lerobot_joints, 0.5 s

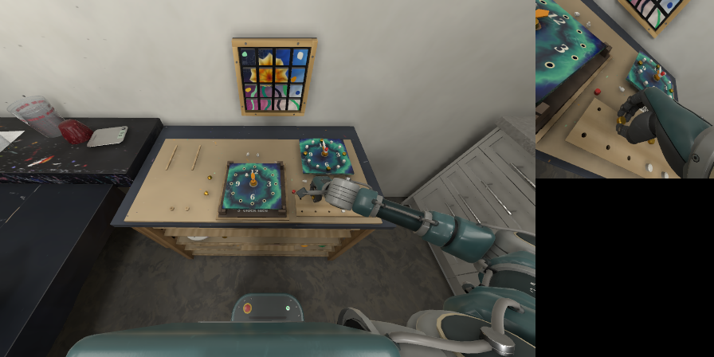R joints 41 61 -70 120 24 -64 69, 475 -186 851, 0 0 -100, 100 -1 0, 10, tips 16 34 124, 24 60 125, 6 58 125, -10 42 56, -22 41 51. Torso joints 742. Base. Head 0 54. Camera 126 -5 1454, 59 0 -81, 0 -100 0
{"j1.pos": 41.3, "j2.pos": 60.9, "j3.pos": -70.4, "j4.pos": 119.7, "j5.pos": 23.9, "j6.pos": -63.5, "j7.pos": 69.1, "grip.pos": 10, "thumb_x.pos": 15.7, "thumb_y.pos": 34.3, "thumb_z.pos": 124.1, "index_x.pos": 24.0, "index_y.pos": 59.9, "index_z.pos": 125.2, "middle_x.pos": 5.7, "middle_y.pos": 58.0, "middle_z.pos": 125.2, "ring_x.pos": -10.2, "ring_y.pos": 42.2, "ring_z.pos": 56.2, "little_x.pos": -21.5, "little_y.pos": 40.7, "little_z.pos": 51.2, "t1.pos": 742.3, "forward.pos": 0.0, "left.pos": 0.0, "turn_left.pos": 0.0, "pan.pos": -0.1, "tilt.pos": 53.9}

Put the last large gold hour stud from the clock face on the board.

{"j1.pos": 41.6, "j2.pos": 60.7, "j3.pos": -70.6, "j4.pos": 118.4, "j5.pos": 24.0, "j6.pos": -62.5, "j7.pos": 68.7, "grip.pos": 0, "thumb_x.pos": 15.9, "thumb_y.pos": 46.8, "thumb_z.pos": 120.2, "index_x.pos": 22.8, "index_y.pos": 54.7, "index_z.pos": 123.9, "middle_x.pos": 6.4, "middle_y.pos": 51.8, "middle_z.pos": 123.1, "ring_x.pos": -10.1, "ring_y.pos": 43.6, "ring_z.pos": 55.6, "little_x.pos": -20.9, "little_y.pos": 40.4, "little_z.pos": 51.2, "t1.pos": 742.4, "forward.pos": 0.0, "left.pos": 0.0, "turn_left.pos": 0.0, "pan.pos": 0.0, "tilt.pos": 53.9}
